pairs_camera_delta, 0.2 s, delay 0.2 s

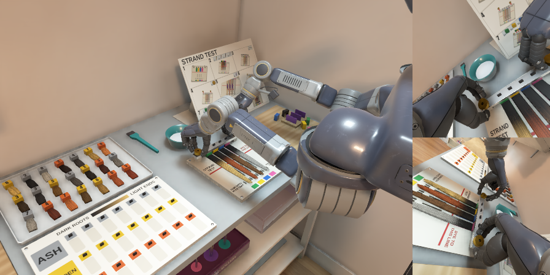R 103 -23 1182, -3 83 56, -87 25 -42, 28, tips 14 25 124, 24 68 125, 6 68 125, -10 40 62, -21 39 57. L -27 43 1075, -2 83 56, 70 41 -59, 28, tips 15 -25 124, 24 -68 126, 6 -68 125, -10 -41 61, -22 -40 56. Base. Camera 692, 3 -83 -56

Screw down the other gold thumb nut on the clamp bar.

R: position x=-1 y=+0 z=-1 rotation rx=+0.9 ry=-27.6 rz=-18.2 grip=-1 thumb thumb_x=+0 thumb_y=+0 thumb_z=+0 index index_x=+0 index_y=+0 index_z=+0 middle middle_x=+0 middle_y=+0 middle_z=+0 ring ring_x=+0 ring_y=+0 ring_z=+3 little little_x=+0 little_y=+0 little_z=+2 | L: position x=-1 y=-1 z=+1 rotation rx=+0.7 ry=-27.8 rz=-18.1 grip=+1 thumb thumb_x=+0 thumb_y=+0 thumb_z=+0 index index_x=+0 index_y=+0 index_z=+0 middle middle_x=+1 middle_y=+0 middle_z=+0 ring ring_x=+0 ring_y=+0 ring_z=+3 little little_x=+1 little_y=+0 little_z=+2 | base forward=+0 left=+0 turn_left=+0.0
